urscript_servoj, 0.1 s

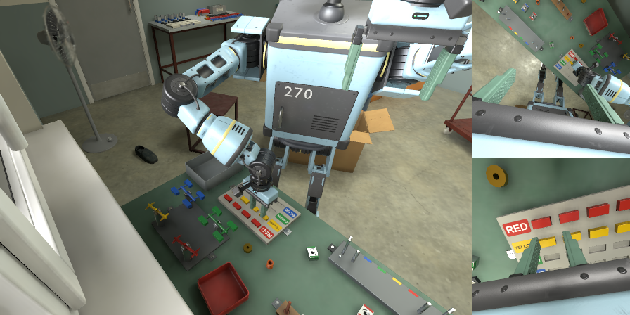R joints 97 25 -120 107 73 -62 119, 373 -107 822, 0 0 -100, -52 -86 0, 38. L joints 134 16 -82 66 -67 116 -122, 474 98 1338, -1 0 -100, 0 -100 0, 110. Torso joints 493. Base. Camera 921 -23 1509, -74 -22 -64, -29 96 1
servoj([1.6901, 0.4440, -2.0857, 1.8703, 1.2724, -1.0746, 2.0725]) # right
rq_move(167) # right
servoj([2.3338, 0.2763, -1.4287, 1.1606, -1.1765, 2.0165, -2.1284]) # left
rq_move(0) # left
set_torso([0.493])
set_base([0.000, 0.000, 0.0000])

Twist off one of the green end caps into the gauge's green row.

servoj([1.7806, 0.5582, -2.0982, 1.9000, 1.3535, -1.0721, 1.9539]) # right
rq_move(146) # right
servoj([2.3365, 0.2768, -1.4278, 1.1610, -1.1762, 2.0177, -2.1279]) # left
